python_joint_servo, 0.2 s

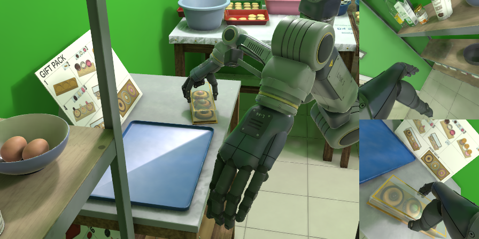R joints 86 7 -9 92 31 -77 -54, 257 -548 41, 0 0 -100, 91 -41 0, 72, tips 15 3 124, 24 89 125, 6 89 125, -10 42 56, -22 41 51. L joints -25 55 31 89 -35 -96 0, 593 207 303, 0 0 -100, -94 -34 0, 96, tips 15 12 123, 21 -106 124, 4 -106 125, -13 -107 122, -28 -104 102. Torso joints 699. Base. Camera 881 632 726, -36 -79 -50, -90 43 -4
right.servo_j([1.495, 0.129, -0.150, 1.611, 0.535, -1.342, -0.942])
right.gripper.move(0.072)
right.move_thumb(0.015, 0.003, 0.124)
right.move_index(0.024, 0.089, 0.125)
right.move_middle(0.006, 0.089, 0.125)
right.move_ring(-0.010, 0.042, 0.056)
right.move_little(-0.022, 0.041, 0.051)
left.servo_j([-0.435, 0.959, 0.541, 1.548, -0.617, -1.684, -0.008])
left.gripper.move(0.096)
left.move_thumb(0.015, 0.012, 0.123)
left.move_index(0.021, -0.106, 0.124)
left.move_middle(0.004, -0.106, 0.125)
left.move_ring(-0.013, -0.107, 0.122)
left.move_little(-0.028, -0.104, 0.102)
torso.move(0.699)
base.move(0.000, 0.000, 0.000)

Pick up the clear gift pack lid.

right.servo_j([1.493, 0.120, -0.148, 1.597, 0.536, -1.321, -0.955])
right.gripper.move(0.058)
right.move_thumb(0.015, 0.016, 0.125)
right.move_index(0.023, 0.082, 0.126)
right.move_middle(0.006, 0.084, 0.125)
right.move_little(-0.022, 0.042, 0.052)
